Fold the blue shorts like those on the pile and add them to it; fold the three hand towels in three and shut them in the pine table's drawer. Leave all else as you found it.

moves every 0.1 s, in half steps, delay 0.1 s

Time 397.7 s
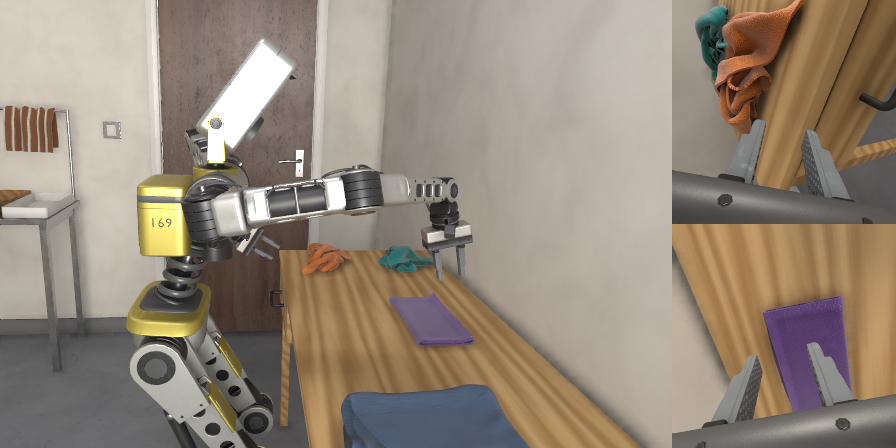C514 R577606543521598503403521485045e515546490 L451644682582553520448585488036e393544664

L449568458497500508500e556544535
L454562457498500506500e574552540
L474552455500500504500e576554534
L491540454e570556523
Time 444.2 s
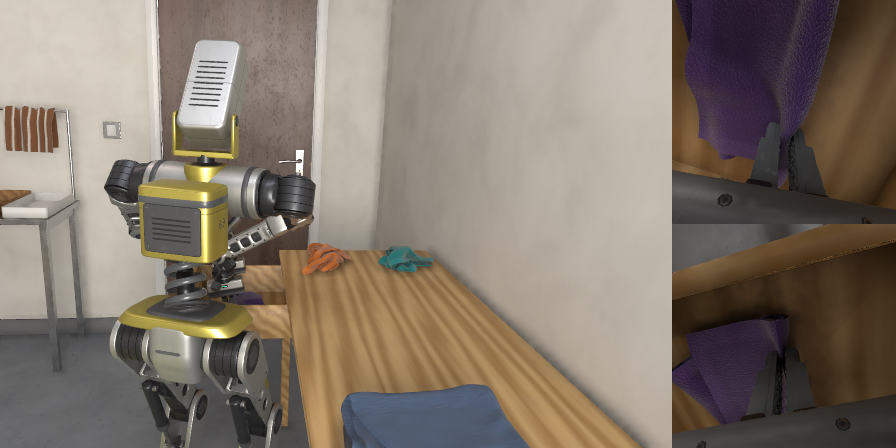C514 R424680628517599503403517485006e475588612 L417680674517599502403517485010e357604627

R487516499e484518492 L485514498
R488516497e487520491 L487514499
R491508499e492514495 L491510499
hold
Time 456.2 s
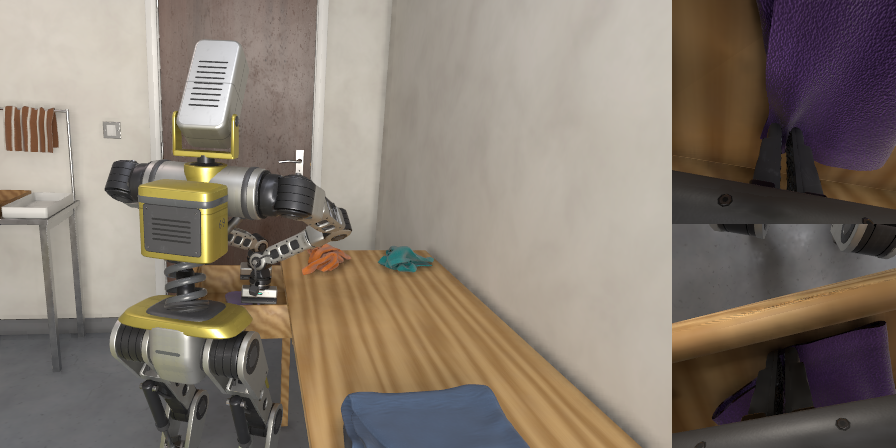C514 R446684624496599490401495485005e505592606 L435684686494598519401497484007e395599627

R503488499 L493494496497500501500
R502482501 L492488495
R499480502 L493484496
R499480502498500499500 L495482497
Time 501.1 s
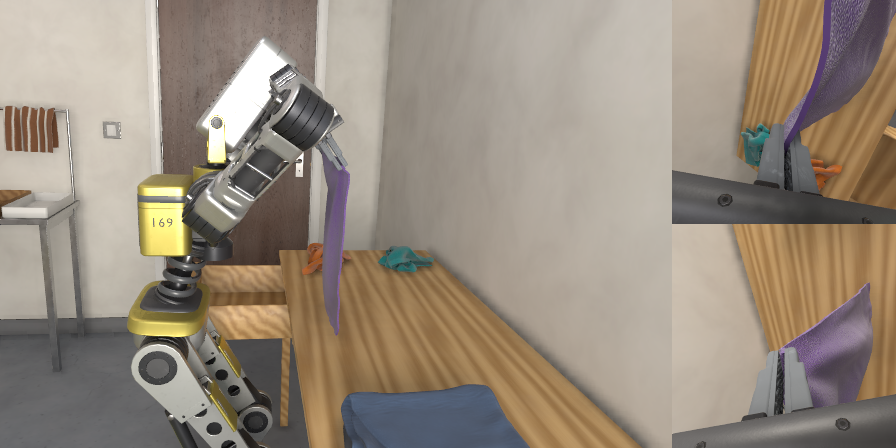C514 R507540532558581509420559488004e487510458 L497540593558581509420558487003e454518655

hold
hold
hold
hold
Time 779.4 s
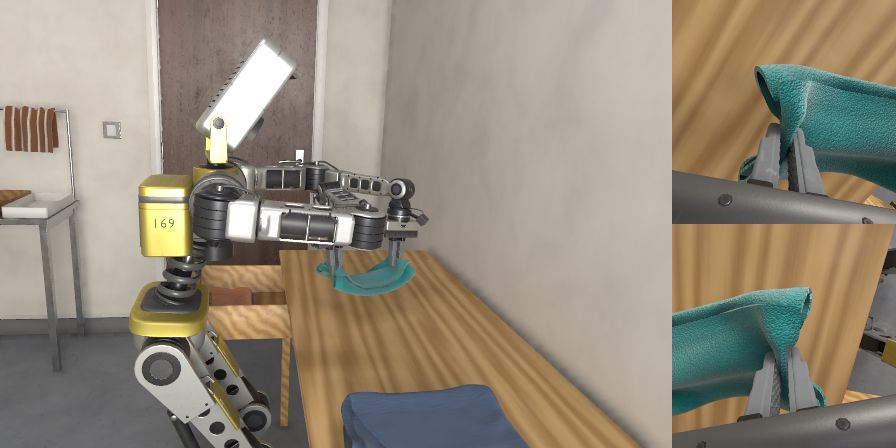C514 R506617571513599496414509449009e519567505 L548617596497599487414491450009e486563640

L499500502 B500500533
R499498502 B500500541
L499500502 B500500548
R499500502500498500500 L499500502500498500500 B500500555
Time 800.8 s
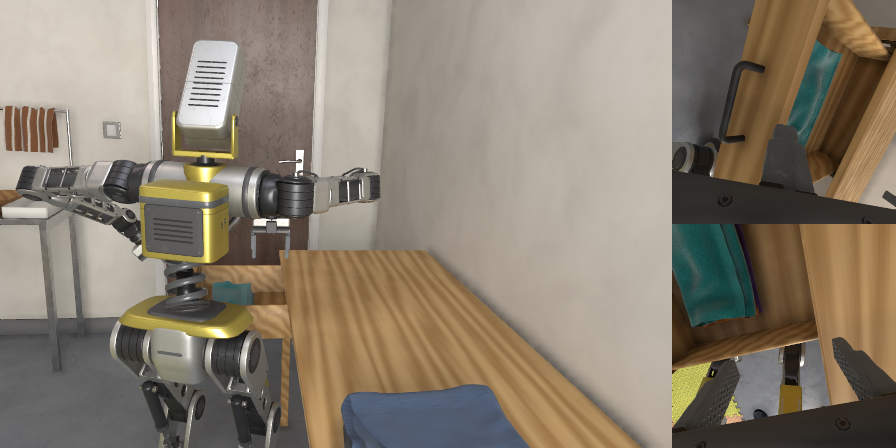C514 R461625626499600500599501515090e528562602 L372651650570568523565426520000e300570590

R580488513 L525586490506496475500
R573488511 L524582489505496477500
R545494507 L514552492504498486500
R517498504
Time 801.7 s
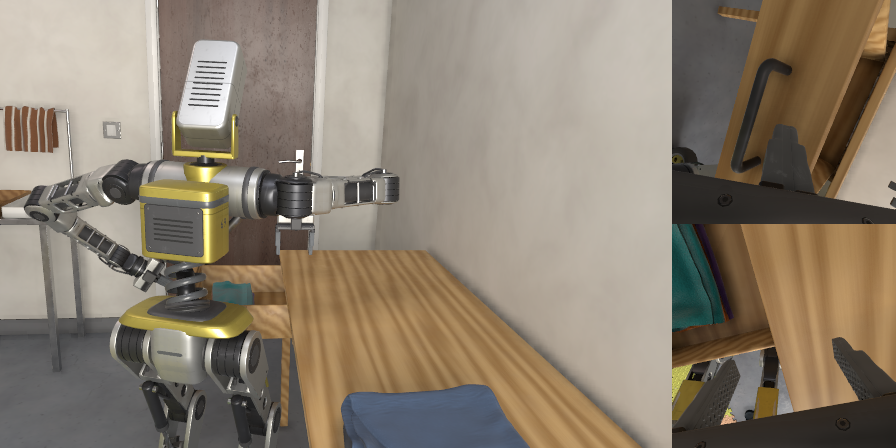C514 R474623628500600500599500515090e537561593 L376665649578557526554418518000e304583591

L522498502
L526498504
L527498503
L522500502
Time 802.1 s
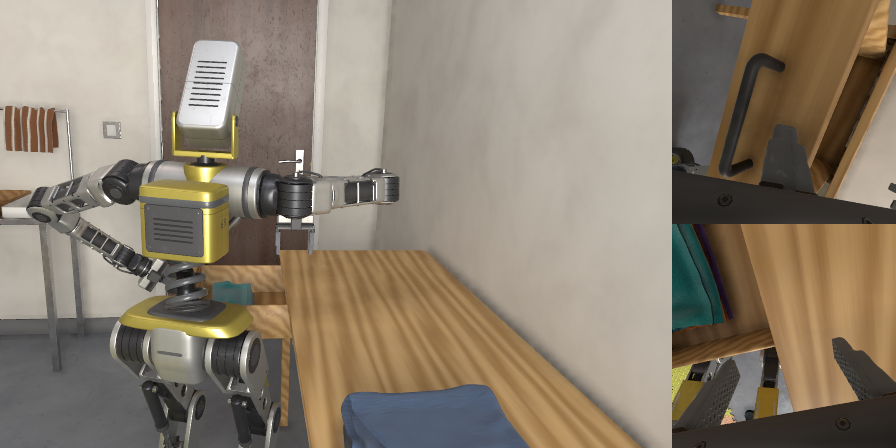C514 R474623628500600500599500515090e537561593 L382664650578557526554418518000e305585593

L516500501
L512500503e502510497
L517500504
L522500502
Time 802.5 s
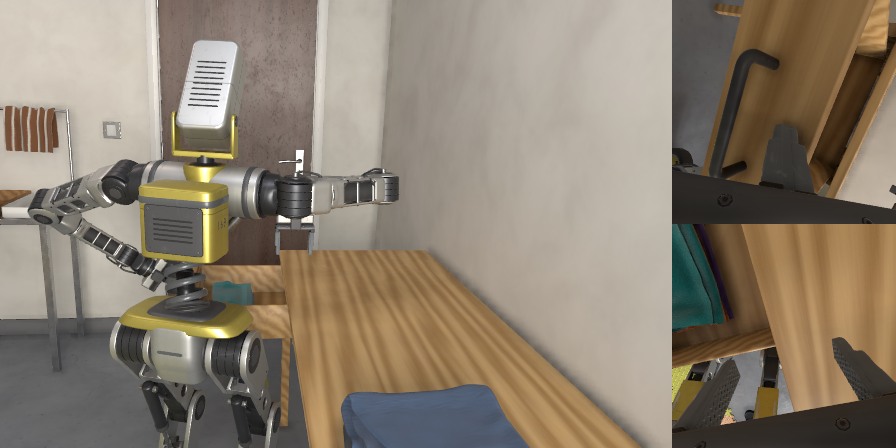C514 R474623628500600500599500515090e537561593 L382664650577558526555418519000e305586593

L528500504
L541500507e512520508
L551500509
L557500508
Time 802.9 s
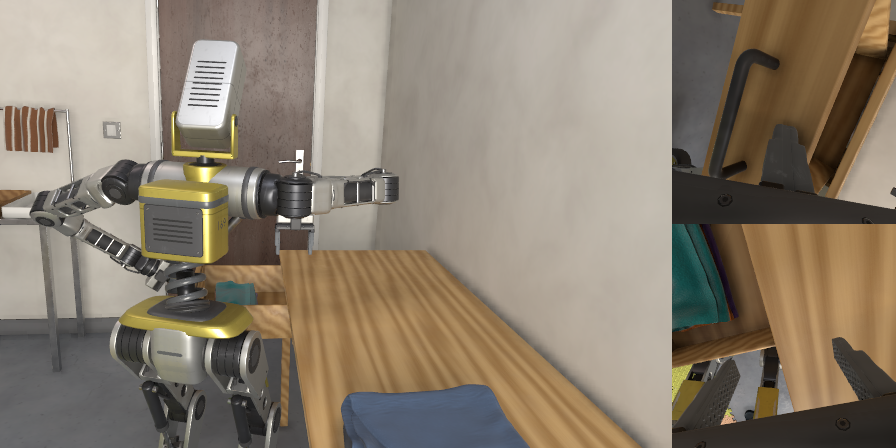C514 R474622628500600500599500515090e537561593 L387664650577558526555419518000e307588594

L556500509
L554500508
L554500508
L556500509
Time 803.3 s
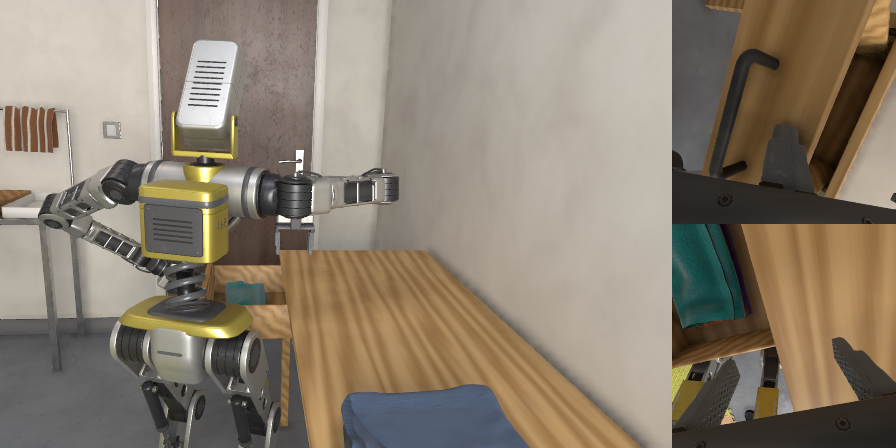C514 R474623628500600500599500515090e537561593 L396664652577558526555419519000e310590599

L557500508
L554500508
L554500508
L554500508
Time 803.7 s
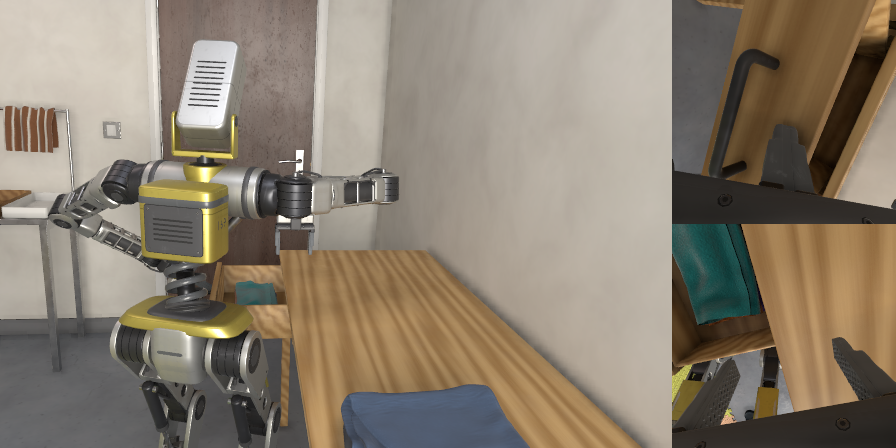C514 R474623628500600500599500515090e537561593 L405664653577558526555418519000e314591605

L557500508
L557500508
L557500508
L557500508
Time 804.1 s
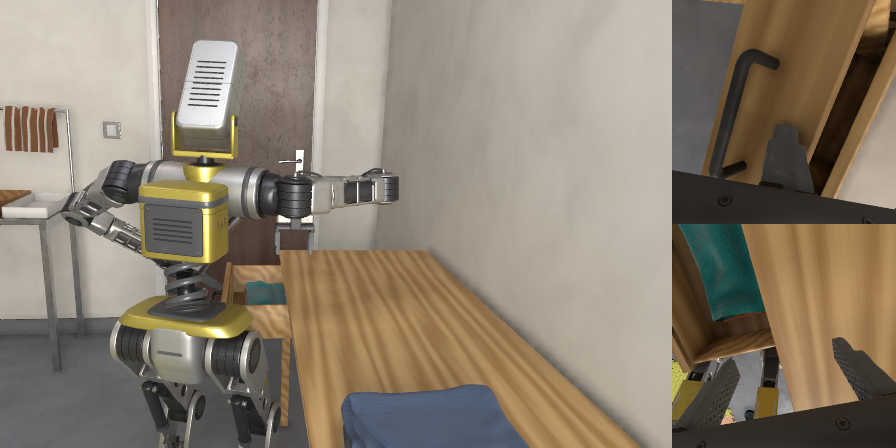C514 R474623628500600500599500515090e537561593 L414664655577558526555418519000e320590613

L557500508
L557500508
L557500508
L557500508
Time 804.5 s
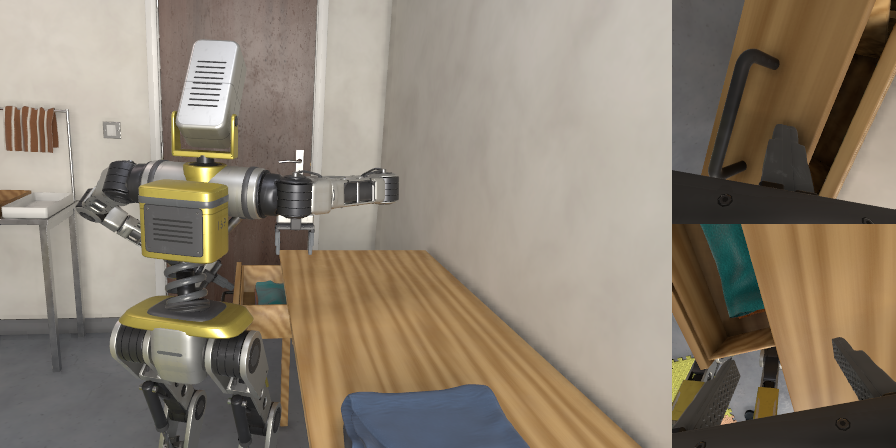C514 R474623628500600500599500515090e537561593 L423664656577558526555418519000e327588621

L557500508
L557500508
L557500508
L557500508
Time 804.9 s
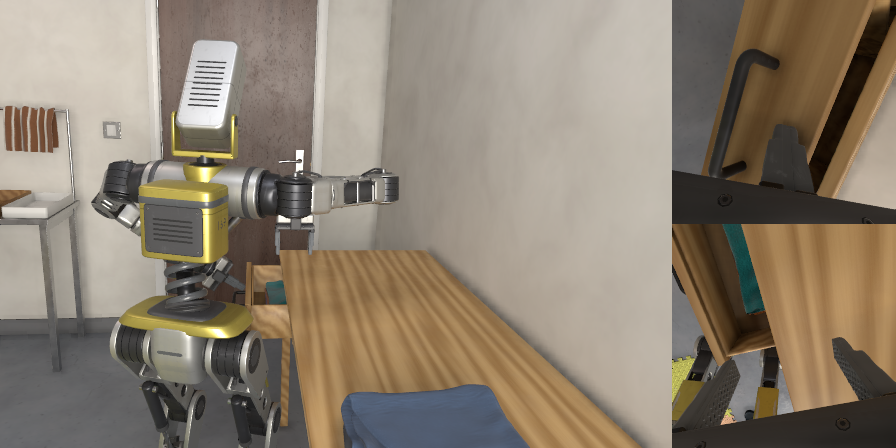C514 R474623628500600500599500515090e537561593 L432664657577558526555418519000e336587627

L557500508
L557500508
L555500507e546506517
L551500506e540508511
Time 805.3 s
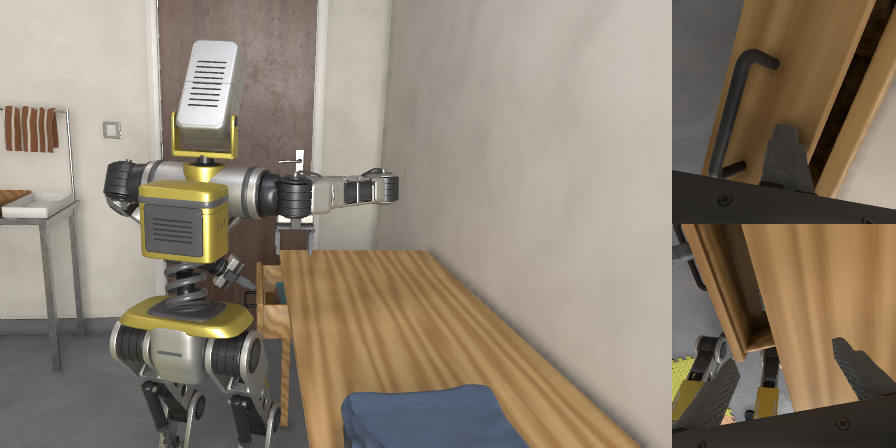C514 R474623628500600500599500515090e537561593 L441664659577558526555418519000e345586631

L542500505
L537500505
L537500505
L539500506
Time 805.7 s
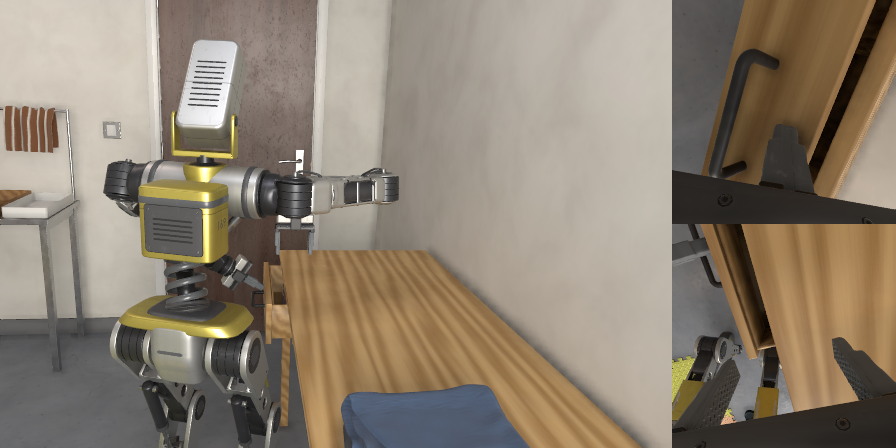C514 R474623628500600500599500515090e537561593 L448664660577558526555418519000e350587633

L537500505
L537500505
L537500505
L528500504
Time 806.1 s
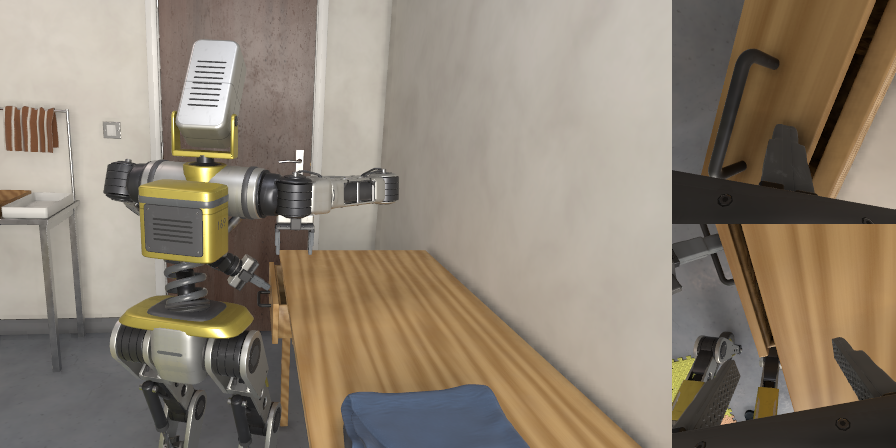C514 R474623628500600500599500515090e537561593 L452664661577558526555418519000e355587634

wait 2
L513500501
L516500501
L521500501
L522500502
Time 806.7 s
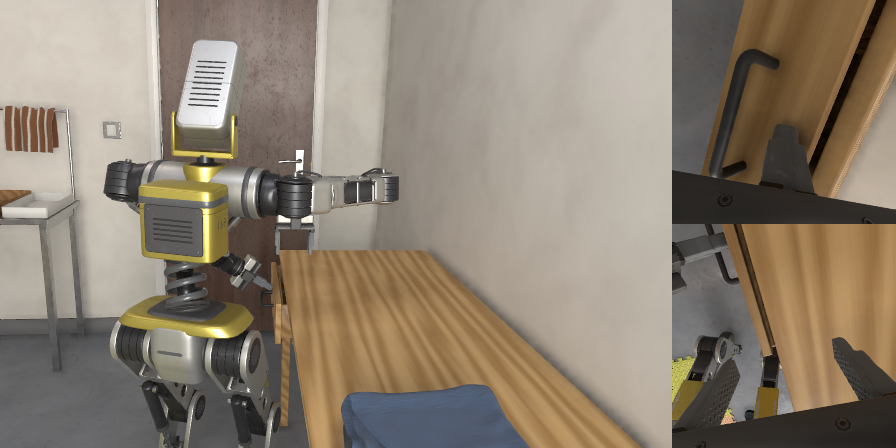C514 R474623628500600500599500515090e537561593 L453664661577558526555418519000e357587635

L524500503
L524498503
L522498502
L522498502
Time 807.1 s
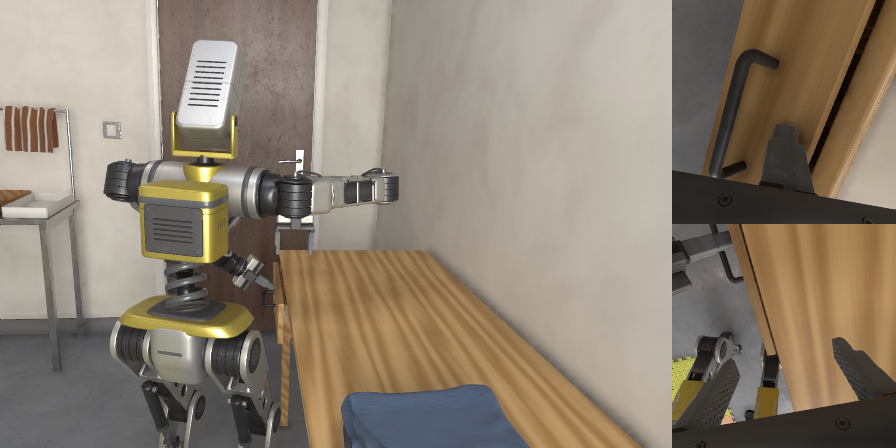C514 R474623628500600500599500515090e537561593 L455664661577558526555418518000e359586635

L522498502
L525498502
L525498502
L522498502
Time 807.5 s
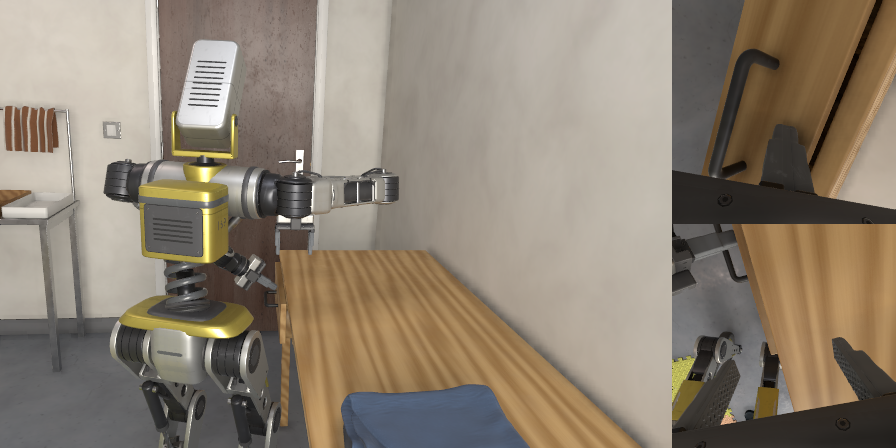C514 R474623628500600500599500515090e537561593 L457664661577558526555418519000e361586636

L522498502
L525500502
L525500502
L522500502
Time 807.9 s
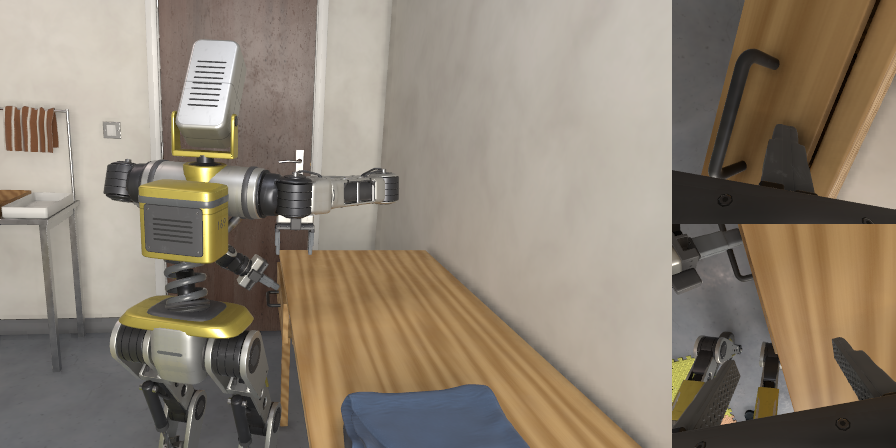C514 R474623628500600500599500515090e537561593 L459664662577558526555418518000e363586636

L522500502
L522500502
L522500502
L522500502
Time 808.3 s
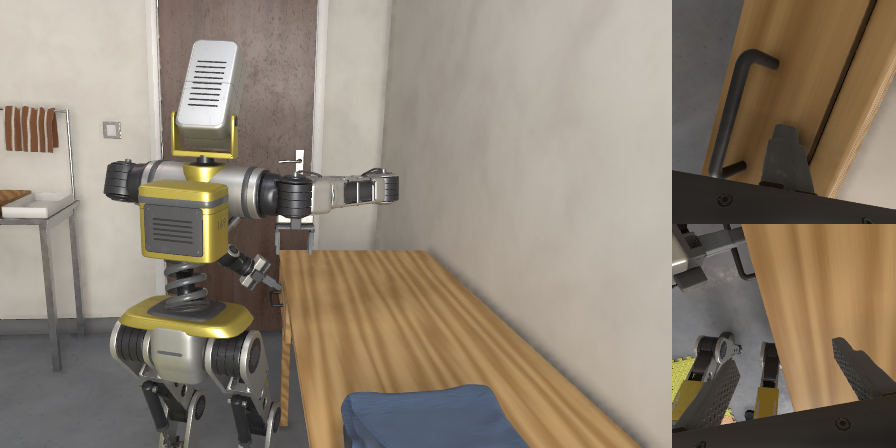C514 R474623628500600500599500515090e537561593 L461664662577558526555418518000e365587636

L523500501
L525500502
L502502501500500500500
L502500501
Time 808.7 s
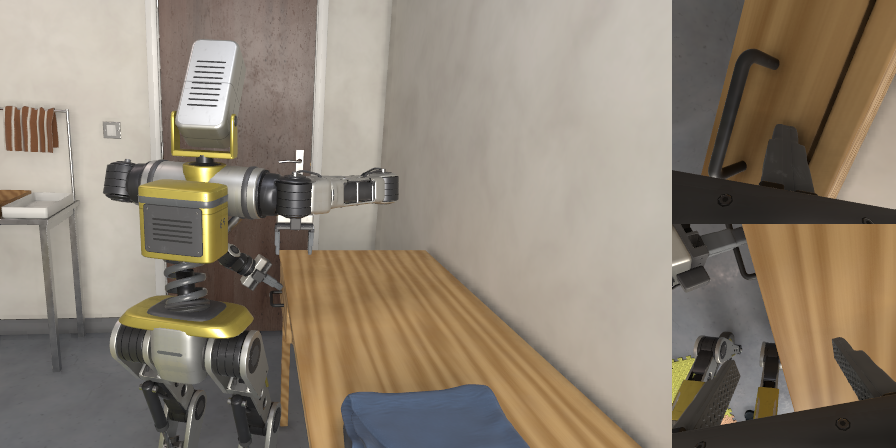C514 R474623628500600500599500515090e537561593 L461664662577558526555418518000e365586636

L503500499
hold
hold
R500500500 L503500499
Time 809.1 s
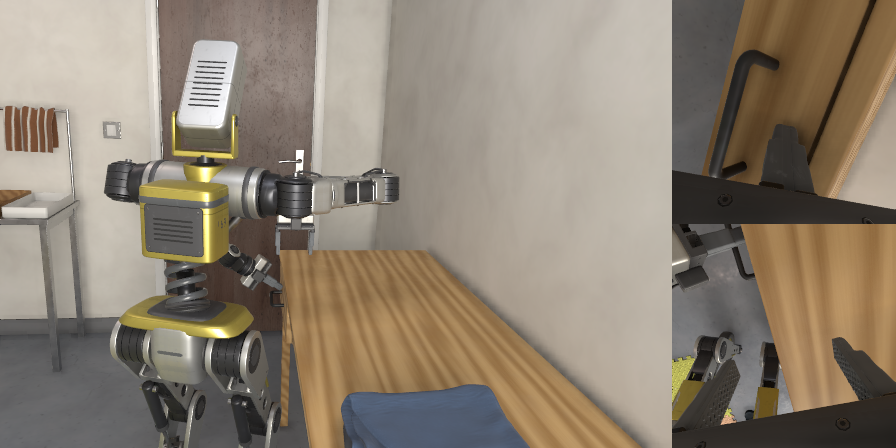C514 R474623628500600500599500515090e537561593 L461664662577558526555418518000e365586636

L502498497499500497500
L490496494
L477492492
L464492494501500498500
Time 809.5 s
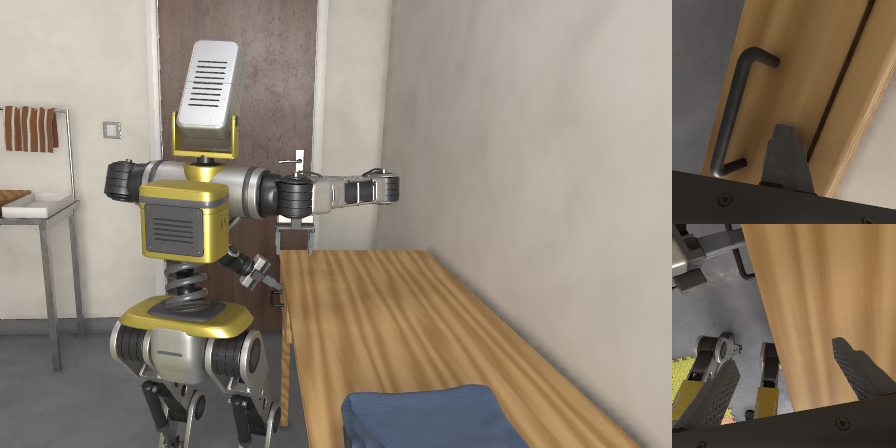C514 R474623628500600500599500515090e537561593 L458663661578557526554418519000e362586636

L462492492501500498540
L461484490500500500540
L459472490500500500540
L455468488500500500526
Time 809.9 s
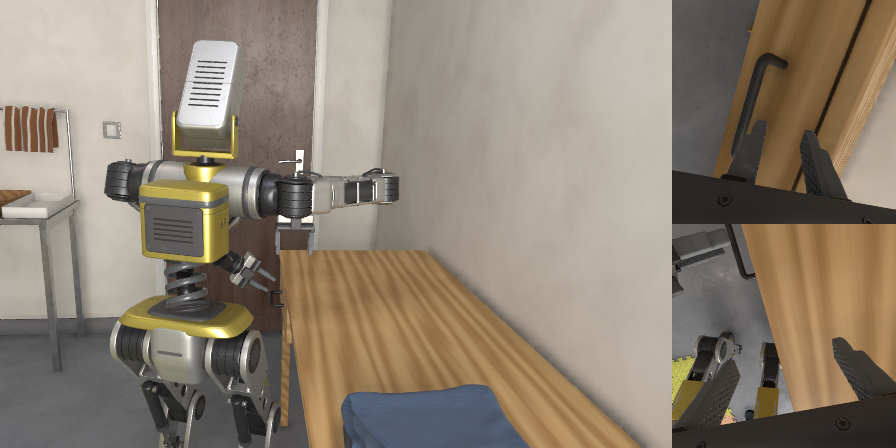C514 R474623628500600500599500515090e537561593 L451660659578556527553417518043e353583635

L454468487
L455468488
L454468490500500500540
L448460486500502500540
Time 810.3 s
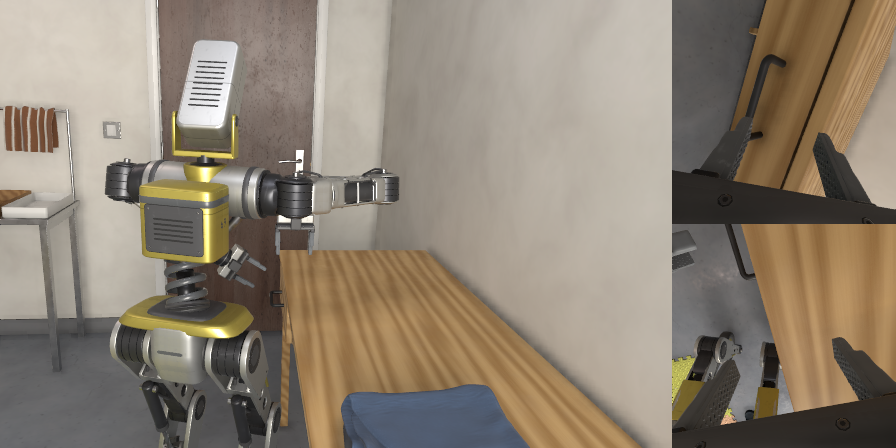C514 R474623628500600500599500515090e537561593 L440653656578556527553417518089e343575634

L438450482500502500521
L433444479
L436446481
L460466489
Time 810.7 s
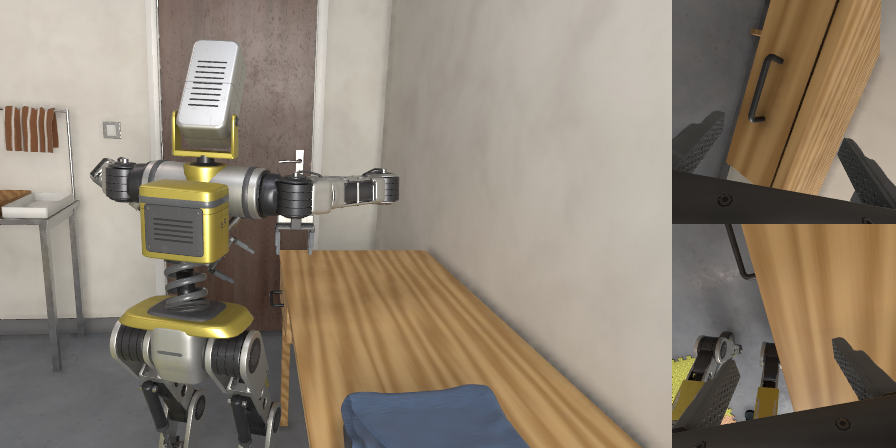C514 R474623628500600500599500515090e537561593 L427641652578556526554417518110e328565628

L486488496
hold
hold
hold
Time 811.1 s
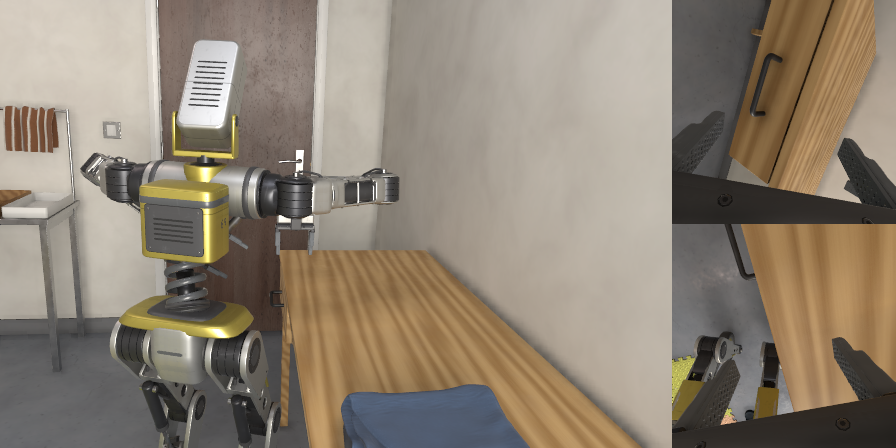C514 R474623628500600500599500515090e537561593 L425639652578556526554417518110e326563627

hold
L500500500
hold
hold
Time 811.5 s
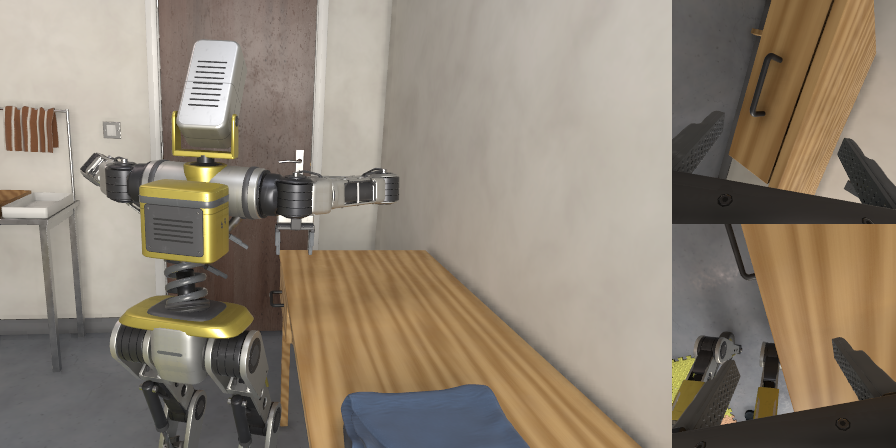C514 R474623628500600500599500515090e537561593 L425639652578556526554417518110e326563627

hold
hold
hold
hold
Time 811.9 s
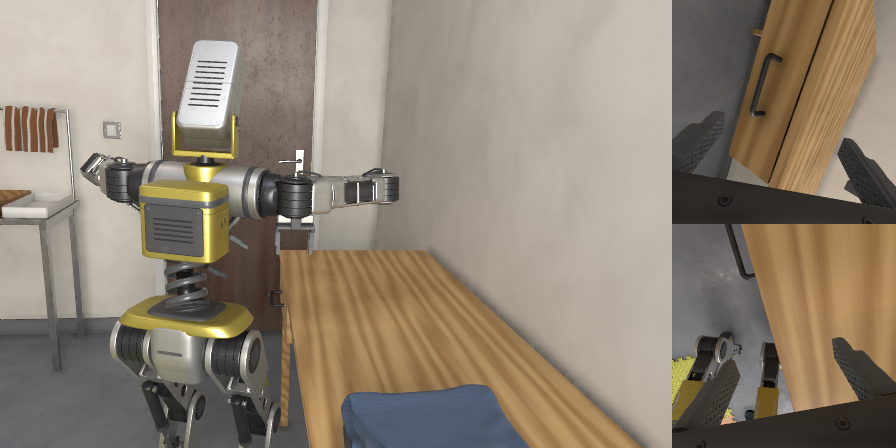C514 R474623628500600500599500515090e537561593 L425639652578556526554417518110e326563627

done
